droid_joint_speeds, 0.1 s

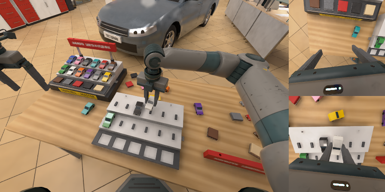R joints 85 22 -82 114 87 -98 116, 505 -34 133, 0 -1 -100, -41 -91 1, 37. L joints 99 77 -84 105 96 -104 29, 505 521 238, 0 0 -100, 0 -100 0, 128. Torso joints 673. Base. Head 0 48. Camera 134 2 596, 67 0 -75, 0 -100 0

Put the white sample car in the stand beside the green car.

[0.06, -0.62, -0.06, -0.15, 0.01, 0.07, 0.21, 1.00, 0.01, -0.01, 0.01, 0.00, 0.01, -0.02, 0.01, 0.00, -0.008, 0.000, 0.000, 0.00, 0.00, 0.00]
